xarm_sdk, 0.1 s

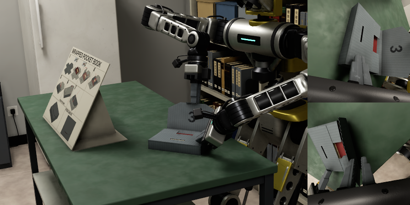R 385 38 108, 24 19 -95, -80 -51 -31, 12. L 486 196 46, 2 -81 -58, -71 -42 57, 0. Base. Camera 1334 1326 572, -50 -82 -28, -84 53 -5
right.set_servo_cartesian([384.8, 38.4, 107.6, -162.0, 1.7, -57.1])
right.set_gripper_position(94)
left.set_servo_cartesian([485.7, 196.0, 46.4, 135.6, -35.9, -29.8])
left.set_gripper_position(0)
base.move(0.0, 0.0, 0.0)

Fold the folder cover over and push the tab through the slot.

right.set_servo_cartesian([404.4, 48.7, 101.3, -158.1, 5.2, -55.4])
right.set_gripper_position(388)
left.set_servo_cartesian([484.9, 195.4, 42.7, 135.9, -35.4, -30.1])
base.move(0.1, 0.0, 0.0)
